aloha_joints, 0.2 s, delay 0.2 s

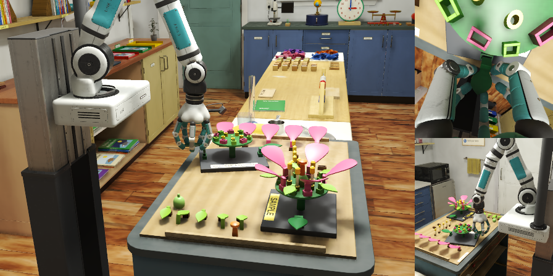R joints -15 18 142 4 24 127, 352 89 78, -8 1 -100, -42 -91 3, 52, tips 0 -34 146, 31 -10 146, 19 26 146, -20 28 146, -33 -10 146. Torso joints 787. Base. Camera 778 -1384 634, -23 91 -33, 97 24 -3
[-0.268, 0.320, 2.477, 0.072, 0.417, 2.209, 0.33, 0.000, -0.034, 0.146, 0.031, -0.010, 0.146, 0.019, 0.026, 0.146, -0.020, 0.028, 0.146, -0.033, -0.010, 0.146, 0.787, 0.000, 0.000, 0.000]

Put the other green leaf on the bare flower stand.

[-0.249, 0.334, 2.468, 0.131, 0.421, 2.125, 0.31, 0.000, -0.033, 0.146, 0.029, -0.010, 0.146, 0.019, 0.026, 0.146, -0.019, 0.026, 0.146, -0.031, -0.010, 0.146, 0.787, 0.000, 0.000, 0.000]
